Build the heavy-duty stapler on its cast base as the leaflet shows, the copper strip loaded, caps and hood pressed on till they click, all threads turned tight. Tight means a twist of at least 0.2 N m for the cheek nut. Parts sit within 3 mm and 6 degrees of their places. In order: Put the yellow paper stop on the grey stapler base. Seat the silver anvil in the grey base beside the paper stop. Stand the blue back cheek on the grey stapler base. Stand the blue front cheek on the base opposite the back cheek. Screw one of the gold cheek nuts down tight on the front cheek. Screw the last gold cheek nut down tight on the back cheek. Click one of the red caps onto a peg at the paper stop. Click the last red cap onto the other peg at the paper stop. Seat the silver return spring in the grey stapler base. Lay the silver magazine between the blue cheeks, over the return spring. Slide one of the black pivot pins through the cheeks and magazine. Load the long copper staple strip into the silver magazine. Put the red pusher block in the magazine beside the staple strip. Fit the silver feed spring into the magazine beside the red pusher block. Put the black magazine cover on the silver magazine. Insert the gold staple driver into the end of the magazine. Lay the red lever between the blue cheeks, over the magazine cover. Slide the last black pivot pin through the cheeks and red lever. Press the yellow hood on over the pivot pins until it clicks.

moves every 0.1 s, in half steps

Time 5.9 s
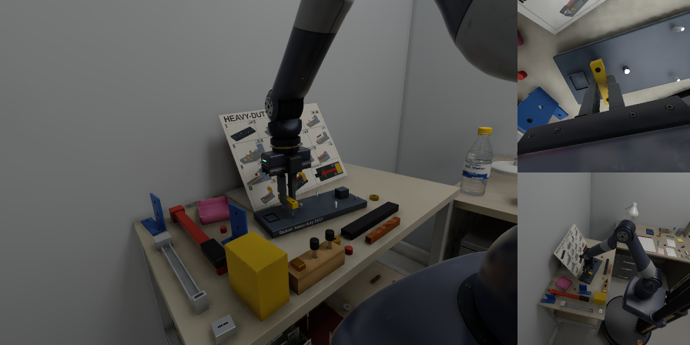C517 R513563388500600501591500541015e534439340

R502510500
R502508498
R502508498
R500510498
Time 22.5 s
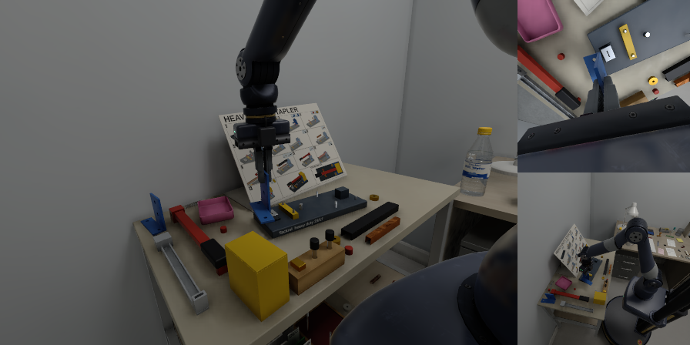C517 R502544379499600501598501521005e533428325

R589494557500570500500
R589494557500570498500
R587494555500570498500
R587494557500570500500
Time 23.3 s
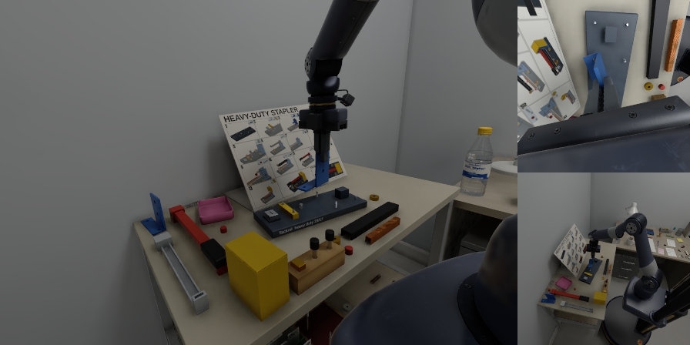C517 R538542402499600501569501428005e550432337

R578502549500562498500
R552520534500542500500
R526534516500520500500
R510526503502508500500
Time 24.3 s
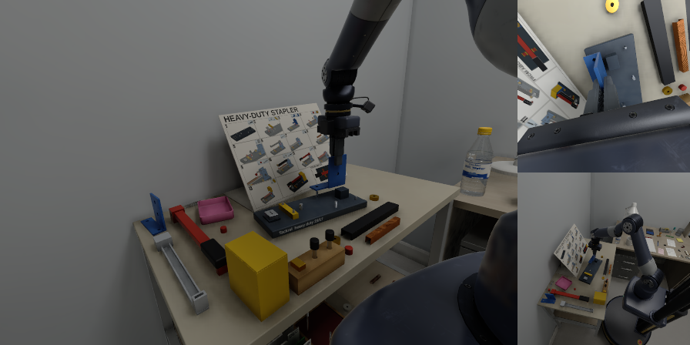C517 R550548411500600501541501409005e555437344

R501504496
R500508498
R500510498
R502508498
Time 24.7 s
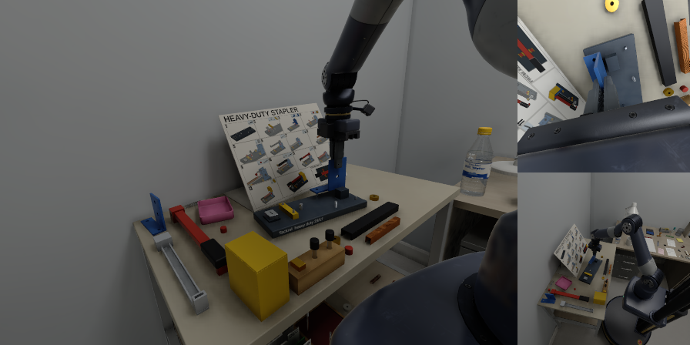C517 R550550410500600501541501409005e555438344

R502508498
R500508498
R500508500
R500508500
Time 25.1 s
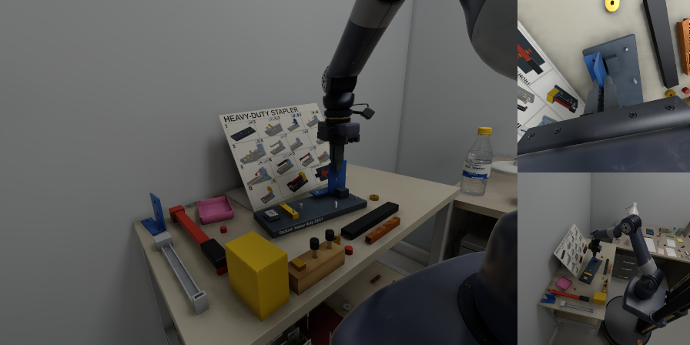C517 R550552411500600501541501409005e555439346

R500508498
R501508496
R500508498
R502506498
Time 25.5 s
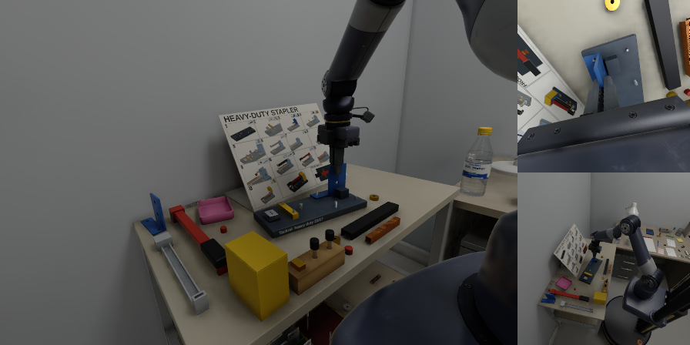C517 R550554410500600501541501409005e555440347

hold
hold
R500500500498500498510
R500500500498500498507
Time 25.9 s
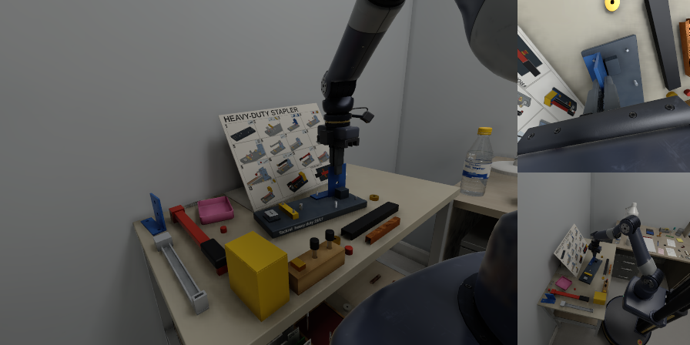C517 R550554411501600500541500409010e555440347

R500500498500500500500
hold
R502484498
R500458500
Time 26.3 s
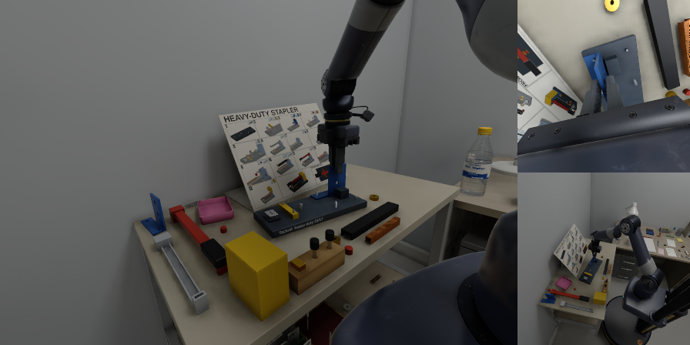C517 R550552410500600500541500409012e555440346

R480440495500492500506
R447442490500476500500
R413460486500462500500
R389484482500452500500
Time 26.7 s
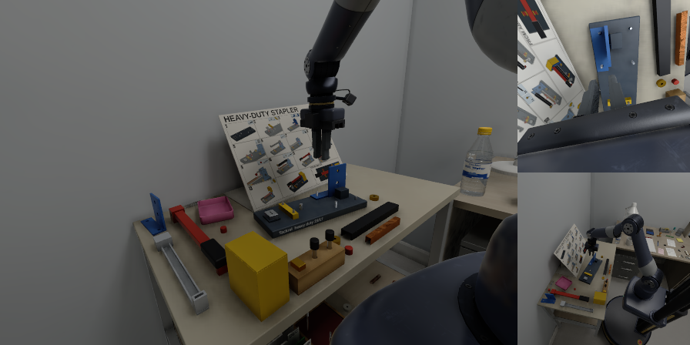C517 R536542408500600501560500420018e550435341

R378498481500446500500
R376500480500444500500
R376500480500444502500
R376502480500444502500
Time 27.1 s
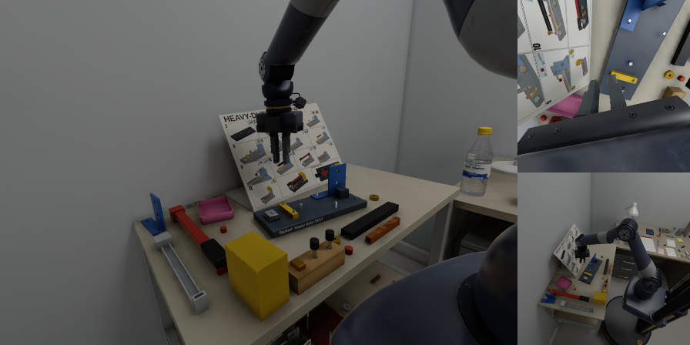C517 R508542404500600501588500452018e537437339

R374500480500444500500
R376500480500444500500
R376500480500444502500
R377500483500446502500
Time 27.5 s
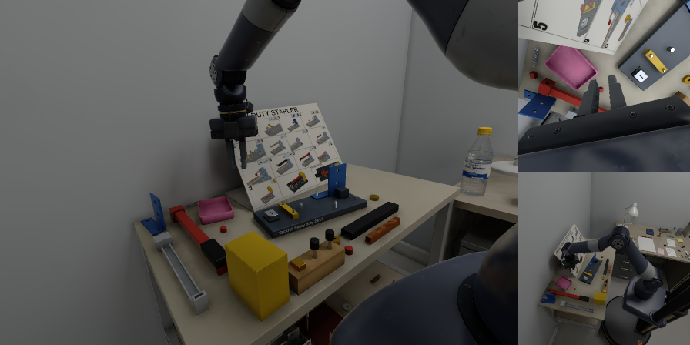C517 R483543401501600501599500488018e523443338

R378500481500446502500
R376500480500444502500
R376500480500444500500
R376500480500444500500
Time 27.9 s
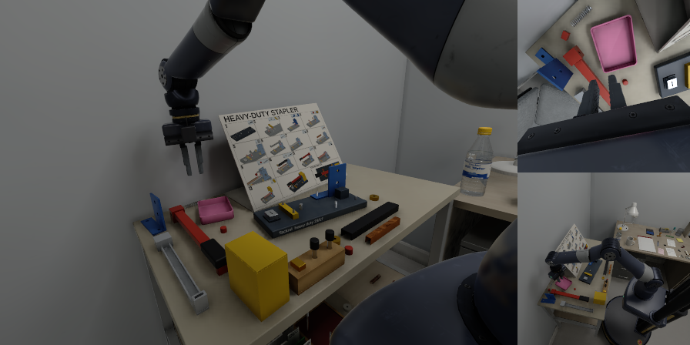C517 R452543396501600500594499535018e509454338

R383502481500448502500
R393504483500452502500
R407508487500458502500
R439522491502472502500
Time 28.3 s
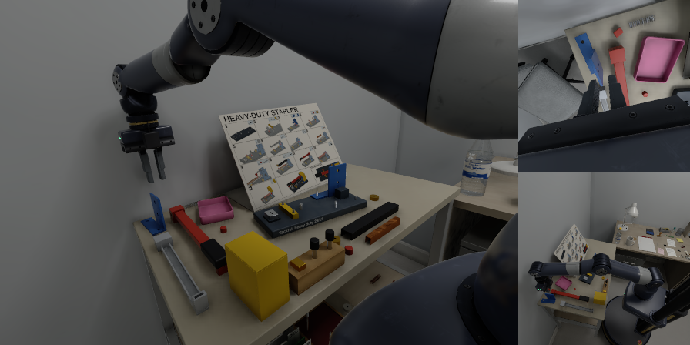C517 R430545393500600500577500564018e495473338

R470534496502486502500
R492522499
hold
hold
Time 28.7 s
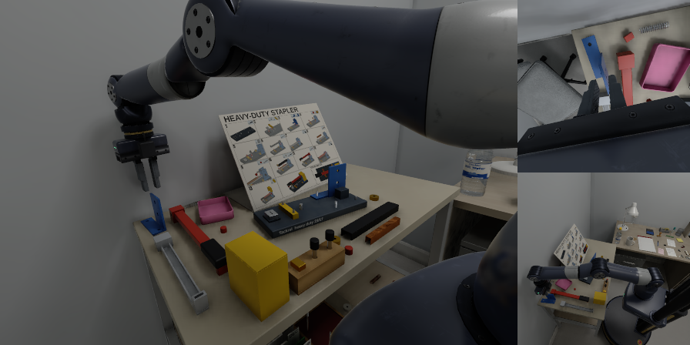C517 R428549392500600501574500567018e492480338

hold
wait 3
R504512499
R504528499
R504534499
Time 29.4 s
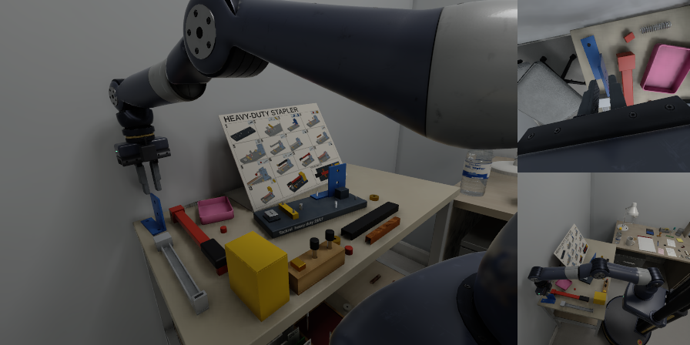C517 R428552392500600501575500567018e492480339

R502530498
R502526498
R502524498
R502514498
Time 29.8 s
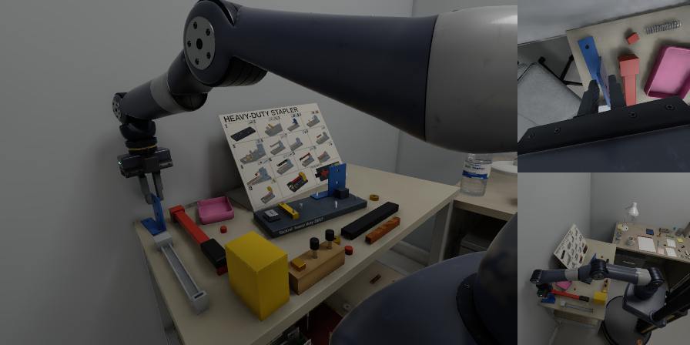C517 R428559392500600501575500567018e492483339

R502502498500500500482
hold
hold
hold
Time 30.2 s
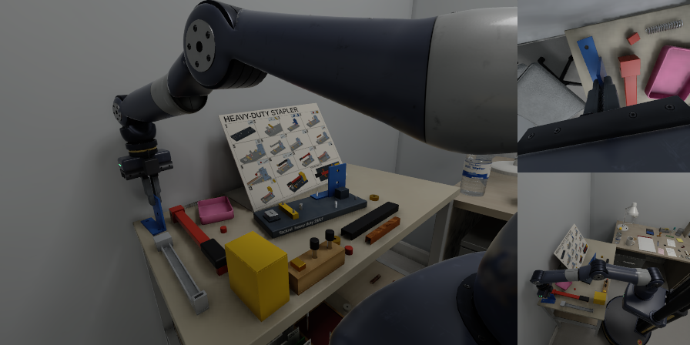C517 R428559392500600501575500567005e492483339

R504494501
R506470501
R514442500500498500500
R542428500500488500500
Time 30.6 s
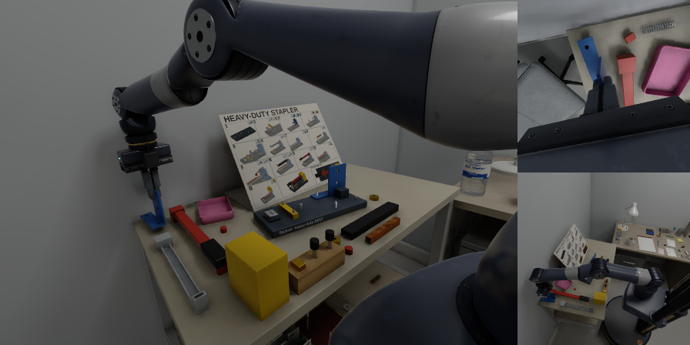C517 R429553393500600501574500567005e493479339

R576432503500478500500
R608454505500470500500
R626480508500464500500
R632492507500462500500
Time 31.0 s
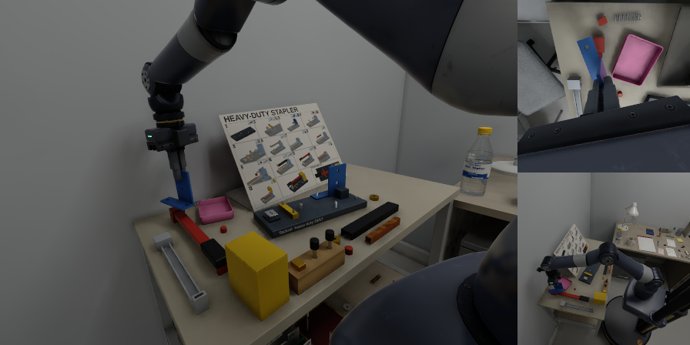C517 R447544394499600501561500579005e506456337

R632494507500462500500
R634494507500462498500
R634494507498462498500
R632494507500462498500
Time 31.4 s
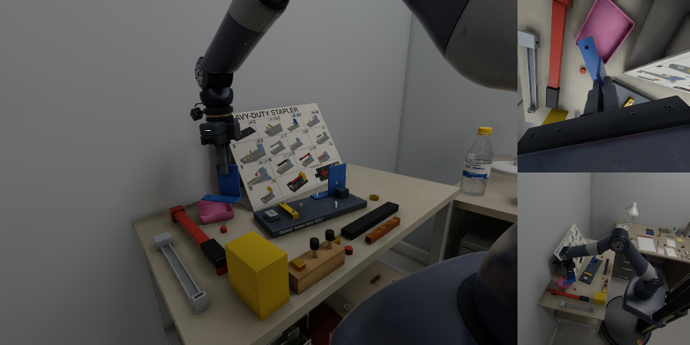C517 R479543396499600501532500595005e521442336

R632494507500462500500
R632494507500462500500
R632494509500464498500
R632494509500462498500
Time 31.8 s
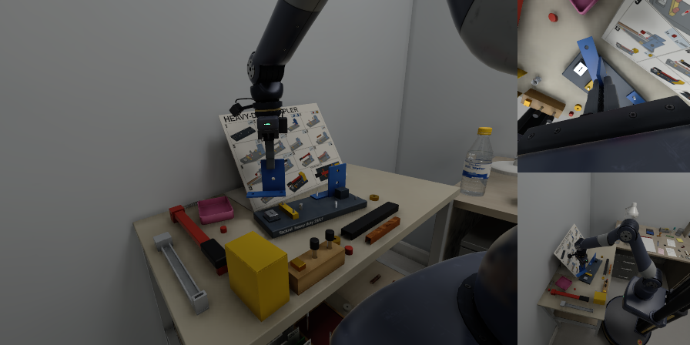C517 R508543398499600501504499600005e536434336

R632494509500462498500
R632494507500462498500
R630494506500462500500
R628498508500464500500
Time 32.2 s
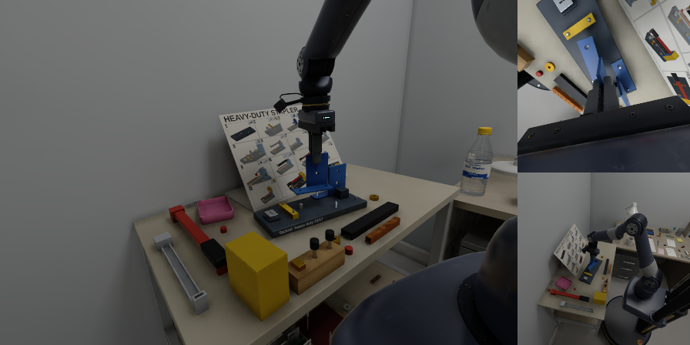C517 R536542400499600501475499597005e550431335

R616504506500466498500
R578520503500476498500
R538534501
R510526501500496498500
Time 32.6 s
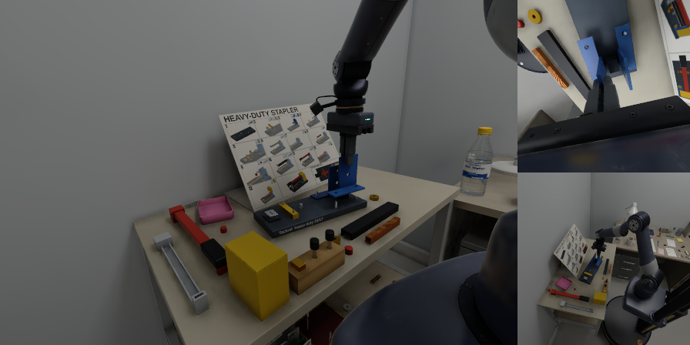C517 R554545401499600500459499591005e557432338

hold
hold
hold
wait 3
R500500498
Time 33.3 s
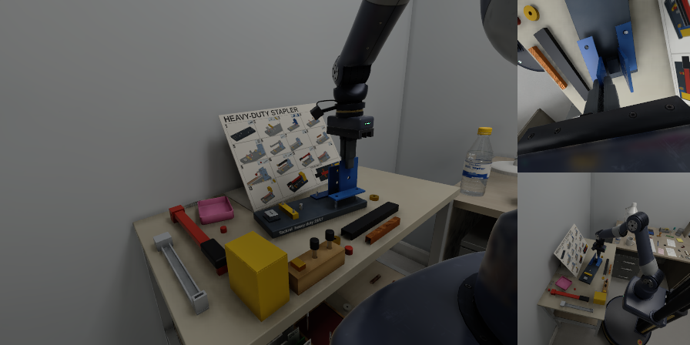C517 R554548401500600500458500591005e557433338

hold
hold
hold
R500500498
R498504498
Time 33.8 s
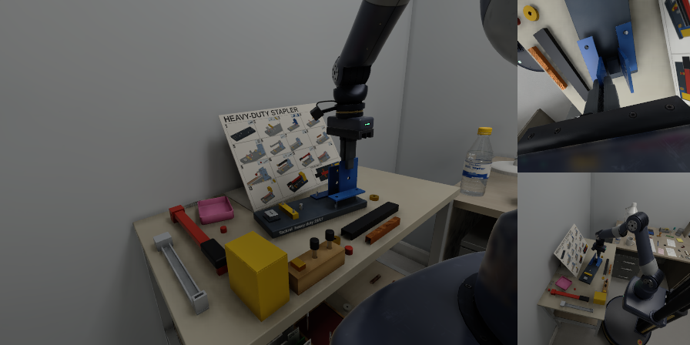C517 R554548401500600501458500591005e557433338

R498508498
R500510498
R502508498
R500508498
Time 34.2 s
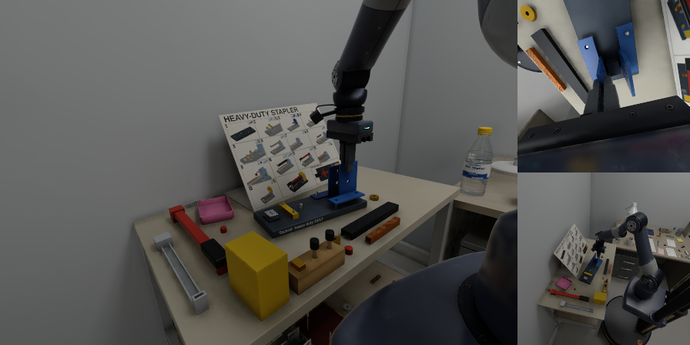C517 R554550401500600500458500591005e557434340

R500508498
R500510498
R502508498
R500508498
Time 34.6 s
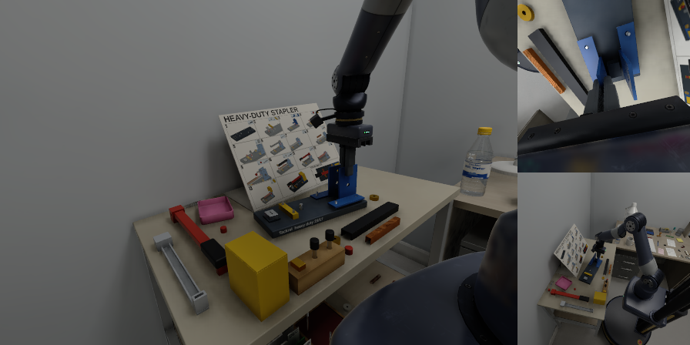C517 R554553401500600500458500591005e557435341

R500508498
R500508498
R502506498
hold
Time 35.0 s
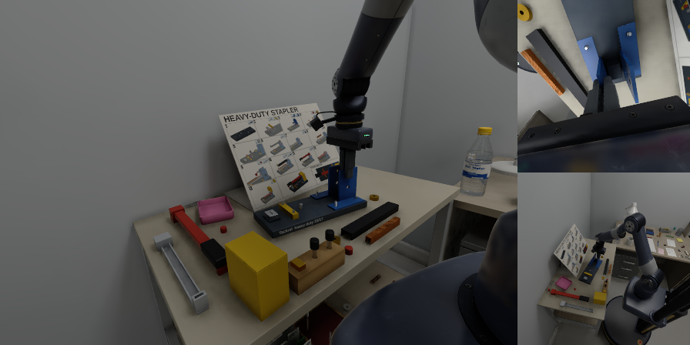C517 R554554401500600500458500591005e557436342

hold
R500498498500500500500
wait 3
R500498500500500500510
R500498498500500500507
hold
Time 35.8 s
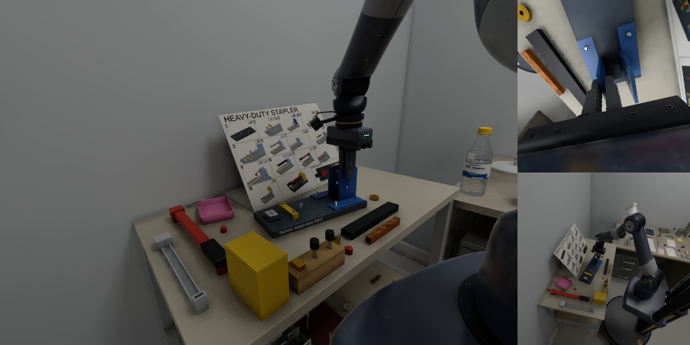C517 R554554401500600500458500591012e557436342

R502500498
R502498500
R500482500
R500460498
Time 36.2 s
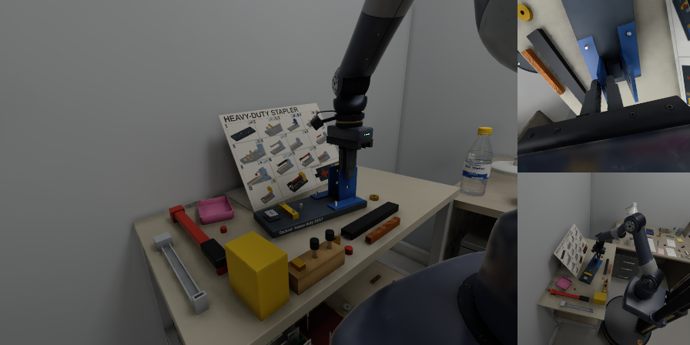C517 R554553401500600500458500591012e557435341

R506438501502508500500
R516424504500516500526
R533450511500532500500
R550496519500550500500
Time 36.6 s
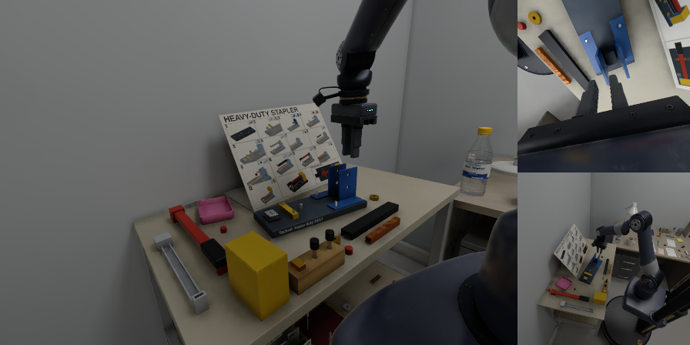C517 R557540402500600501471499596025e559430335

R559534523500560500500
R561546523500562500500
R561554523500562500500
R559560523500560500500
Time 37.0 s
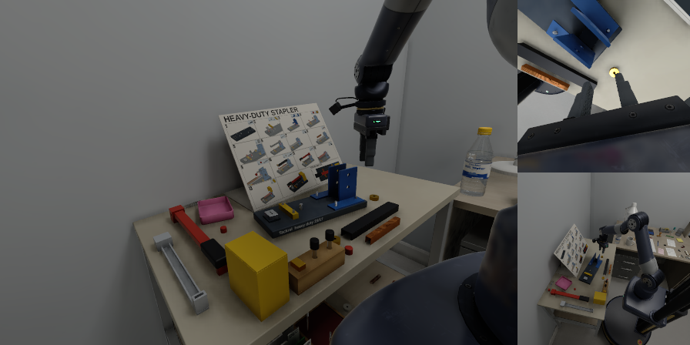C517 R571549408500600501517499599038e565437343

R546566517500548500500
R529570510500530500500
R516566504502516500500
R506554501
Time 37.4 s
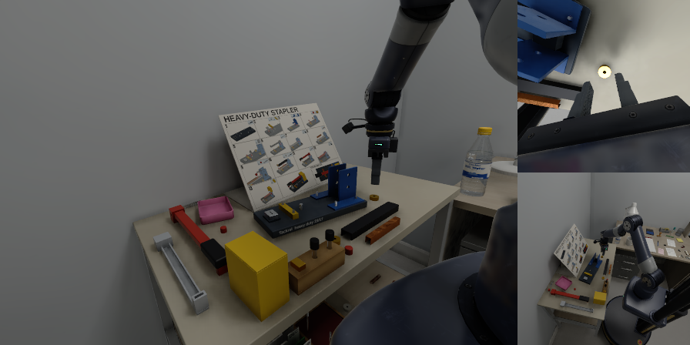C517 R578564411500600500542500591038e570446351

R502532498
R500510498
hold
hold
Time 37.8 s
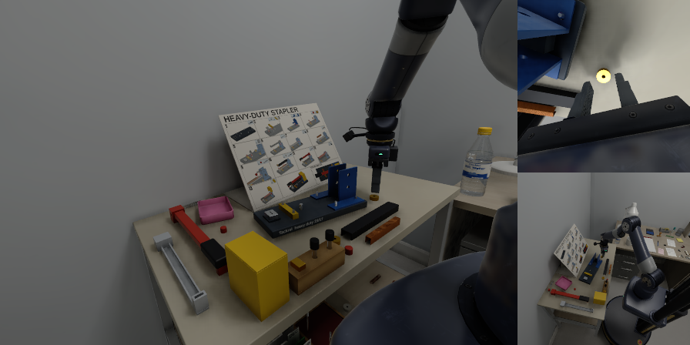C517 R578568411500600501542499591038e570448353

R498514500
R498530500
R500534498
R500528498
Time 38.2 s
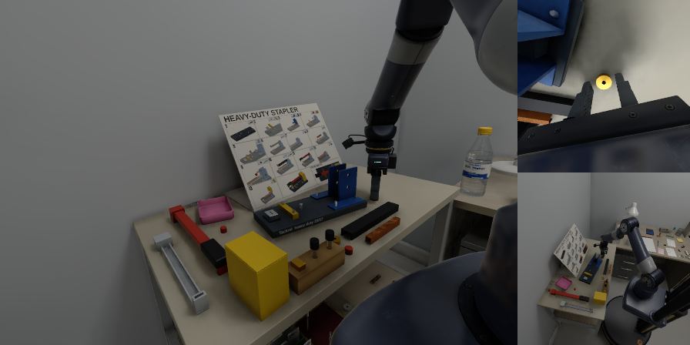C517 R578575411500600501542499591038e570452356

R500516498
R500504498500502500462
hold
hold
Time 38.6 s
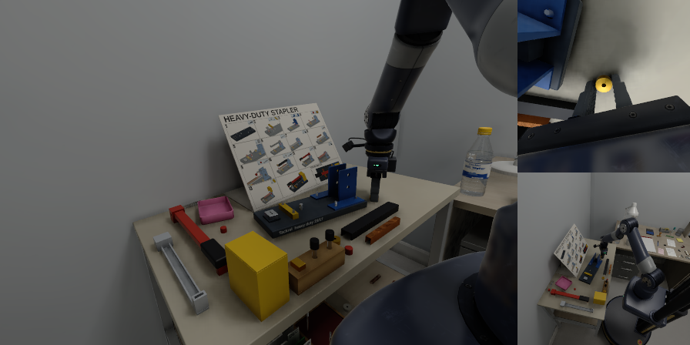C517 R578576411500600501543499590024e571453357

hold
hold
hold
R498494498
R495470491500502500500
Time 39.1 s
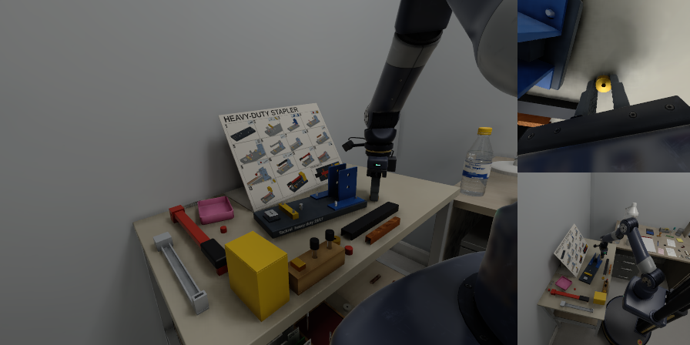C517 R578575410500600501543500590023e571453356

R487448478500510500500
R466444443500528500500
R444452409500544500500
R426458399500556500500
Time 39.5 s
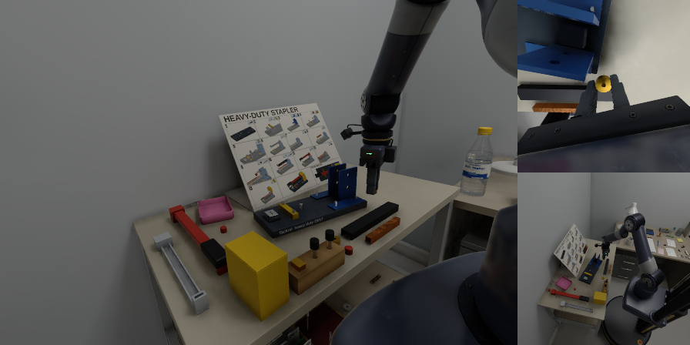C517 R569564396500600502564499577023e566440347

R411464415498560500500
R396472461498560502500
R394484505498556502500
R425510520500538502500
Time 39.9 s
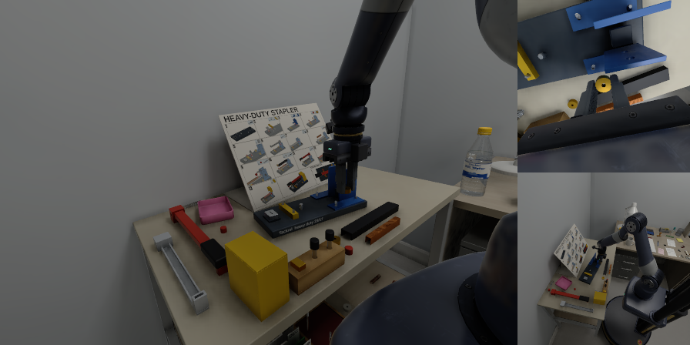C517 R547559390501600501590499544023e554433339

R462532515500520502500
R489526507
hold
R500498500
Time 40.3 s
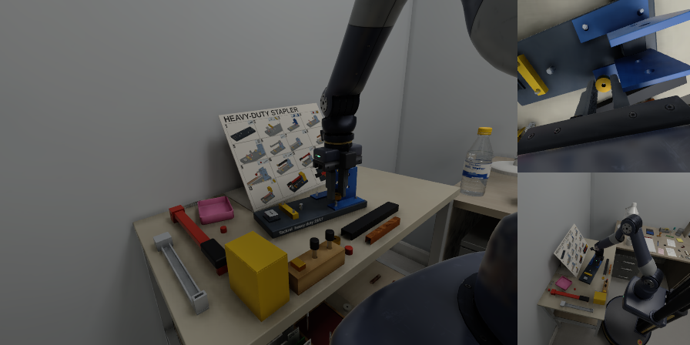C517 R545564392500600500592500539023e552437343

hold
R500500500
R500504500
R500508500
R500510500
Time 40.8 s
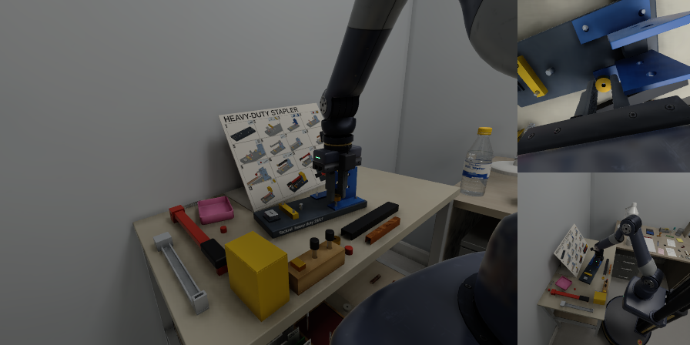C517 R544565392500600501592500539023e551438343

R500510498
R500508498
R500508498
R500510500
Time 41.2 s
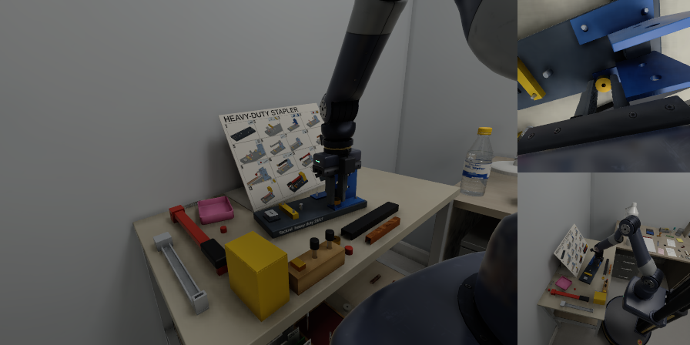C517 R544567392500600500592500539023e551439345

R500510500
R500508498
R500498498
hold
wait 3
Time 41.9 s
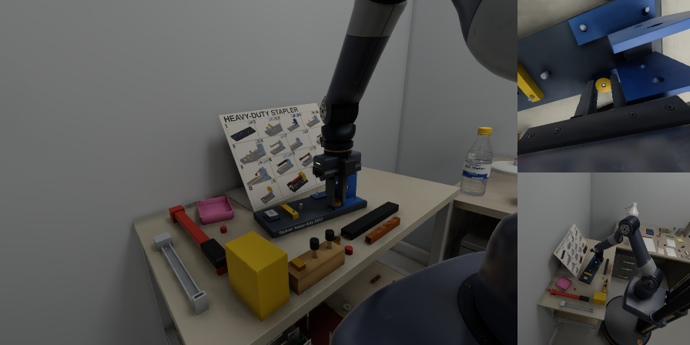C517 R544568392500600501592500539023e551440346

hold
R500498500500502500500
R500498500500512500500
R500498500500528500500
R500498500500562500500
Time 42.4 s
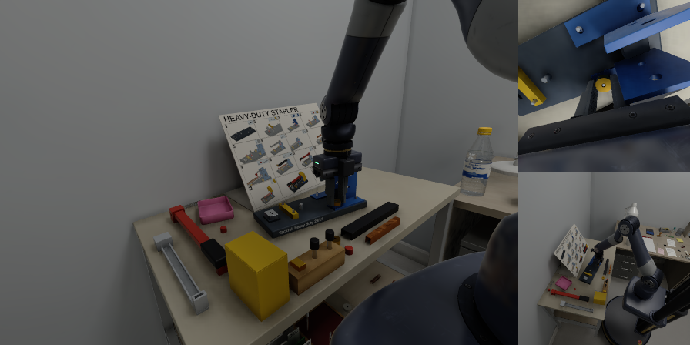C517 R544568392500600500596500530023e551440346

R500498500502594500500
R500498500502606500500
R500498500500610502500
R500498500500610502500
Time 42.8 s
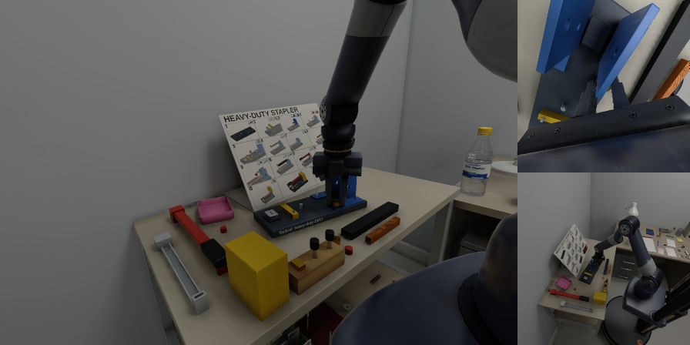C517 R544568392500600501590500456023e551440346

R500498500500612500500
R500498500500610500500
R500498500502604500500
R500498500502576500500
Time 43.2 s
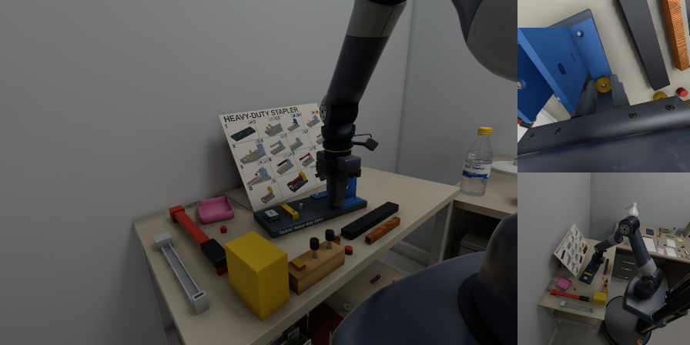C517 R544568392500600501529501404023e551440346

R500498500500536500510
R500498500500478500507
R500500498500426500500
R501500496500404500500
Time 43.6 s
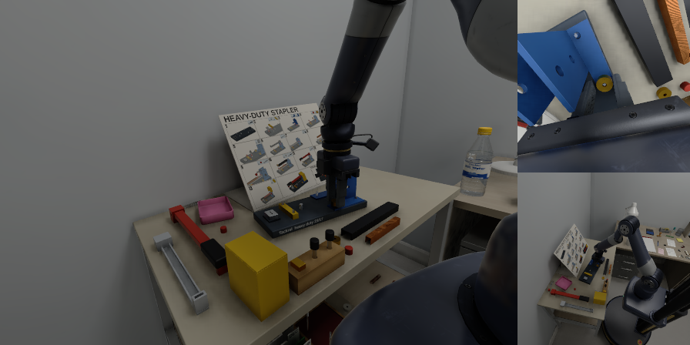C517 R544568392500600501539500408030e551440346

R500500498500402500500
R500498498500400500500
R502498498500400500500
R502500498500400500500
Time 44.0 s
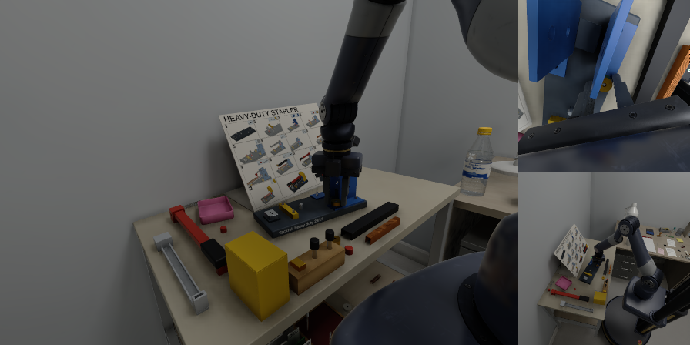C517 R544568392500600501587500451030e551440346

R500500500500400500500
R500500498500400500500
R500498498500410500470
R502498498500456500500
